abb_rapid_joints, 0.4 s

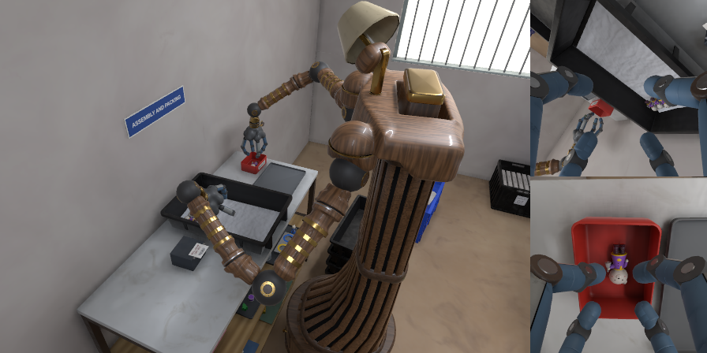R joints 66 96 -124 89 97 -56 -105, 645 -563 907, 1 -1 -100, -56 83 -1, 52, tips 0 -33 179, 34 1 179, 3 38 179, -40 -4 179. L joints 64 51 -69 114 94 -98 -58, 578 193 1096, -9 -64 -76, 19 74 -65, 81, tips 0 51 179, 51 0 179, 0 -50 179, -51 0 179. Torso joints 416. Base. Camera 107 1251 2067, 21 -79 -58, -97 -25 0
T_ROB_R: MoveAbsJ [65.7,95.8,-123.7,88.8,96.8,-56.1,-104.8], vmax, fine, tool0;
T_ROB_R: g_MoveTo 51.5;
T_ROB_R: Set_thumb [0.0,-33.2,178.5];
T_ROB_R: Set_index [34.4,0.6,178.8];
T_ROB_R: Set_middle [3.3,37.9,179.1];
T_ROB_R: Set_ring [-39.6,-4.1,179.1];
T_ROB_L: MoveAbsJ [64.1,51.2,-69.2,113.5,93.9,-98.4,-57.7], vmax, fine, tool0;
T_ROB_L: g_MoveTo 81.5;
T_ROB_L: Set_thumb [0.0,50.6,179.2];
T_ROB_L: Set_index [51.2,0.3,178.8];
T_ROB_L: Set_middle [0.1,-50.5,179.1];
T_ROB_L: Set_ring [-50.9,-0.1,178.8];
Set_torso [415.6];
Set_base [0.0,0.0,0.0];

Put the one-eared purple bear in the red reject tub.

T_ROB_R: MoveAbsJ [71.0,104.0,-119.3,98.2,100.9,-59.2,-103.6], vmax, fine, tool0;
T_ROB_R: g_MoveTo 48.8;
T_ROB_R: Set_thumb [0.0,-33.6,178.5];
T_ROB_R: Set_index [34.1,-0.4,178.7];
T_ROB_R: Set_middle [0.6,34.7,179.2];
T_ROB_R: Set_ring [-34.6,-0.1,179.1];
T_ROB_L: g_MoveTo 82.0;
T_ROB_L: Set_thumb [0.0,51.1,179.5];
T_ROB_L: Set_index [51.6,0.3,178.9];
T_ROB_L: Set_middle [0.1,-50.8,179.2];
T_ROB_L: Set_ring [-51.7,0.2,178.4];
Set_base [-0.1,0.0,0.0];
